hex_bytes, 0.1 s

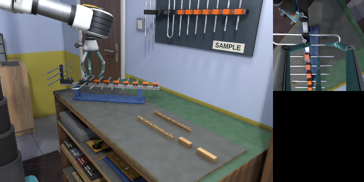R -249 326 1243, 0 100 0, 60 0 80, 68, tips 0 -39 199, 36 20 199, -36 21 199. Base. Camera 453, 1 32 95, 100 -2 0

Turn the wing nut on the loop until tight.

7ED7E880180080080099B8007F380C800800800800800800800800800
